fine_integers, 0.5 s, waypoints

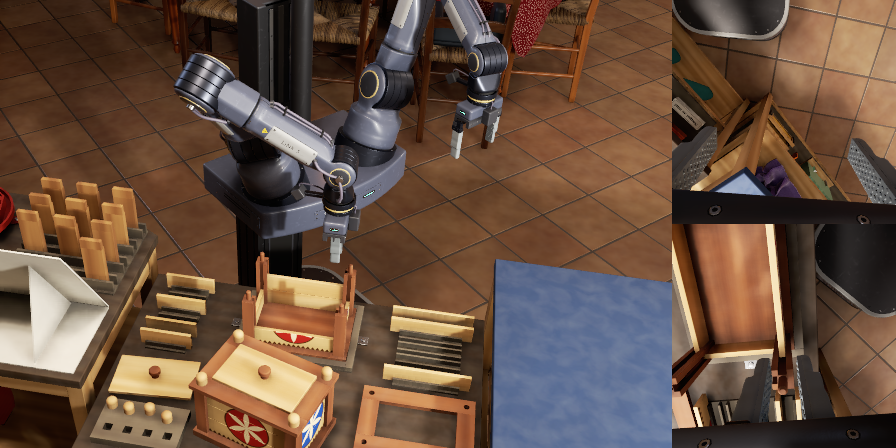R 364 -204 189, 0 0 -100, -66 75 0, 21. L 332 240 282, 0 0 -100, 0 100 0, 110. Base. Camera 1396 -1119 1350, -59 52 -62, 63 77 4
36371,-20359,18887,-11082,29393,1,2087,33193,23977,28185,2,-31394,36,11000,0,0,0

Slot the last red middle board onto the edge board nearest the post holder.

50373,-6645,14466,-11075,29386,4,2087,33230,24009,28161,1,-31400,46,11000,-2,2,0
